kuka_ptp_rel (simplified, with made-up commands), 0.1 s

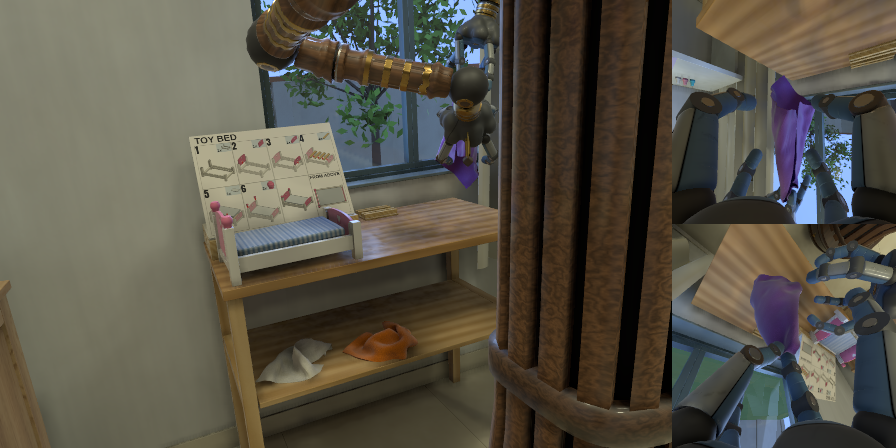R joints 67 87 -74 107 102 -88 -45, 659 -316 1158, 11 34 -93, 3 94 35, 0, tips 0 -13 182, 115 0 177, 2 5 181, -115 0 177. L joints 6 85 -112 123 11 -77 55, 562 -257 1006, 69 -52 -50, 14 78 -61, 110, tips 0 65 179, 65 0 179, 0 -65 179, -64 0 179. Torso joints 344. Base. Camera -446 514 1144, 90 -34 -26, -37 -92 -8

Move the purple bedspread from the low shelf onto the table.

L: PTP_REL {A1 -0.49, A2 0.00, A3 -0.30, A4 -1.43, A5 -0.07, A6 1.03, A7 0.20}
